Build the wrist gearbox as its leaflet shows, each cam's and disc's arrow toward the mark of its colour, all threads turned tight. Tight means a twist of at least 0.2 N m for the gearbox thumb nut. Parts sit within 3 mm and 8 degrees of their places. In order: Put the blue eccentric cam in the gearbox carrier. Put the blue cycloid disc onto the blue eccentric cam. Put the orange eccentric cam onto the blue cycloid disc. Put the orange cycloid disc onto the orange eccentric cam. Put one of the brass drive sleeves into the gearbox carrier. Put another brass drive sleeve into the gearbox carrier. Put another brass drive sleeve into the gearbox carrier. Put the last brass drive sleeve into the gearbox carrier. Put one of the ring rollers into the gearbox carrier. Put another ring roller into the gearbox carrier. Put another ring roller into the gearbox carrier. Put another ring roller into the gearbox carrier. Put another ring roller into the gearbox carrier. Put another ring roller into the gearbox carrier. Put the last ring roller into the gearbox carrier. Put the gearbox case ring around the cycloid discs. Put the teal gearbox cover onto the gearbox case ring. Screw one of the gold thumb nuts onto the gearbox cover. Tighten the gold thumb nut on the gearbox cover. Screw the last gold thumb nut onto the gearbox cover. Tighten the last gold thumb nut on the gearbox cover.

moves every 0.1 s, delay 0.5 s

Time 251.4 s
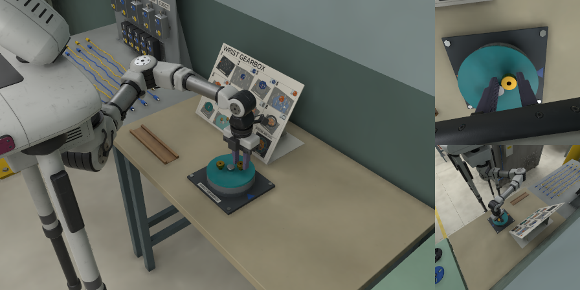C538 R514731515500600500585500447031e437670563

R500500500500484500500
hold
R500500500500500500469
hold
hold
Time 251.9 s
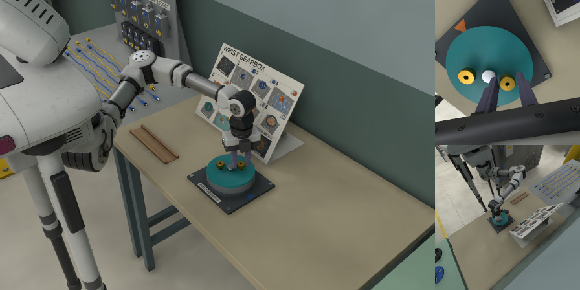C538 R514731515500600500590500544031e437665562

hold
hold
hold
hold
hold
R501500500500523500500
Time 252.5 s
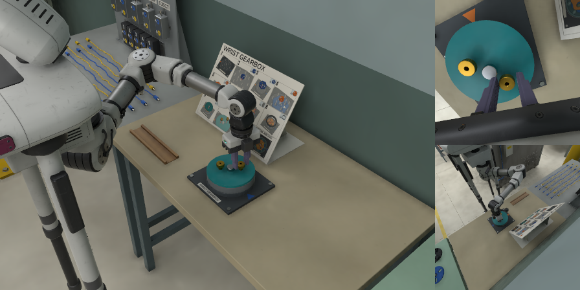C538 R514731515500600500587500549025e437665562

R501500501500546500500
R501500500500559500500e501514503
R500500500500560500500
R500500500500561500500
R499500500500560500500
R499500501500560500500
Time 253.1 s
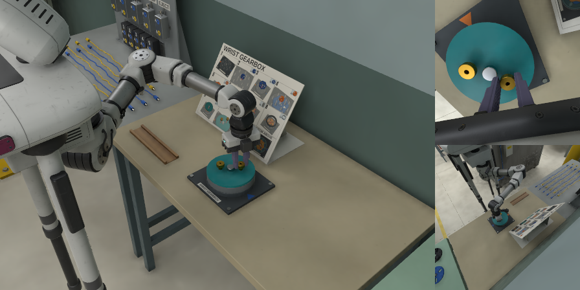C538 R514731515500600500599500511024e437666563

R499500501500560500500
R498500501500560500500
R498500501500560500500
R498500502501560500500
R498500502501560500500
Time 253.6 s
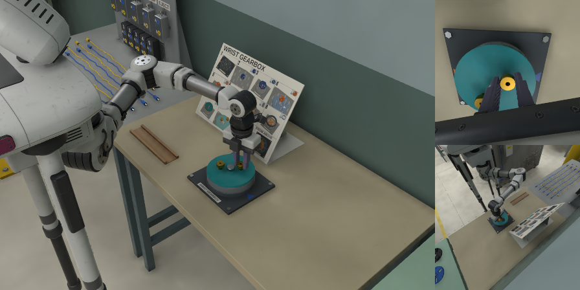C538 R515731515500600500567500426024e438672563

R498500503501560500500
R498500503501560501500e500509501
R498500504501560501500
R498500504502560500500
R498500505502560500500
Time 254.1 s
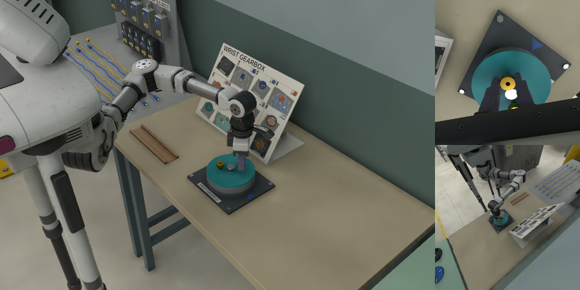C538 R515731514501600500470500405024e438675564

R499500505502560500500
R499500505502560500500
R500500505502560500500
R500500505502560500500
R501500505502559499500
